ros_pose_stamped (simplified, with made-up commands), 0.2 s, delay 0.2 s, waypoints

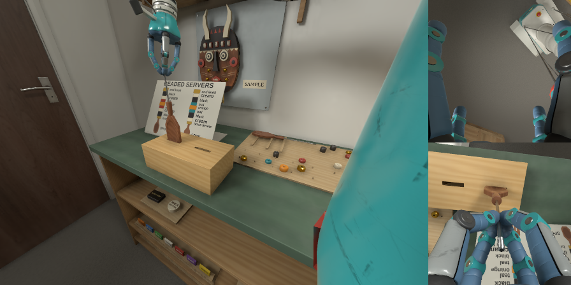R 542 -316 1107, -3 20 -98, 88 -46 -12, 0, tips 0 -9 122, 7 0 123, 0 4 123, -6 0 124. L 455 162 1274, 0 0 -100, 0 -100 0, 126, tips 0 73 123, 73 0 123, 0 -73 123, -73 0 123. Base. Head -49 26. Camera 137 -69 1100, 59 -68 -44, -75 -66 0
right_pose: {position: {x: 0.5422, y: -0.3163, z: 1.1067}, orientation: {x: -0.853, y: -0.512, z: -0.037, w: 0.093}}
right_gripper: {position: 0.0000}
right_thumb: {thumb_x: 0.0000, thumb_y: -0.0086, thumb_z: 0.1223}
right_index: {index_x: 0.0070, index_y: 0.0000, index_z: 0.1226}
right_middle: {middle_x: 0.0000, middle_y: 0.0042, middle_z: 0.1232}
right_ring: {ring_x: -0.0061, ring_y: 0.0000, ring_z: 0.1242}
left_pose: {position: {x: 0.4546, y: 0.1617, z: 1.2740}, orientation: {x: 1.000, y: 0.002, z: 0.001, w: 0.001}}
left_gripper: {position: 0.1261}
left_thumb: {thumb_x: 0.0000, thumb_y: 0.0727, thumb_z: 0.1231}
left_index: {index_x: 0.0728, index_y: 0.0000, index_z: 0.1231}
left_middle: {middle_x: 0.0000, middle_y: -0.0728, middle_z: 0.1231}
left_ring: {ring_x: -0.0728, ring_y: 0.0000, ring_z: 0.1231}
base: {forward: 0.0000, left: 0.0000, turn_left: 0.000}
head: {pan: -0.849, tilt: 0.451}

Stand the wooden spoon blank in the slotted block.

right_pose: {position: {x: 0.5426, y: -0.3159, z: 1.0973}, orientation: {x: -0.853, y: -0.512, z: -0.037, w: 0.093}}
right_thumb: {thumb_x: -0.0010, thumb_y: 0.0047, thumb_z: 0.1134}
right_index: {index_x: -0.0060, index_y: -0.0060, index_z: 0.1146}
right_middle: {middle_x: 0.0000, middle_y: -0.0161, middle_z: 0.1094}
right_ring: {ring_x: 0.0150, ring_y: 0.0000, ring_z: 0.1092}
left_pose: {position: {x: 0.4538, y: 0.1616, z: 1.2742}, orientation: {x: 1.000, y: 0.000, z: 0.000, w: 0.000}}
base: {forward: 0.0001, left: 0.0000, turn_left: 0.000}
head: {pan: -0.845, tilt: 0.450}
